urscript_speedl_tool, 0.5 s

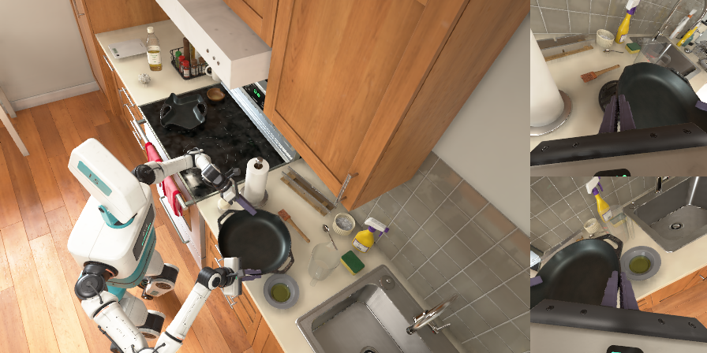R 120 1330 570, 67 65 36, 7 43 -90, 6. L 98 1329 857, 72 65 -24, 8 -42 -90, 6. Base. Camera 1473, 9 78 62, 99 -11 0

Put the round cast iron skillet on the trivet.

speedl(in_tool([0.051, -0.076, 0.185, 0.34, -0.23, -0.35]), a=5) # right
rq_move(254) # right
speedl(in_tool([0.001, -0.103, 0.017, 0.34, 0.23, -0.35]), a=5) # left
rq_move(255) # left
set_base([0.000, 0.000, 0.000])
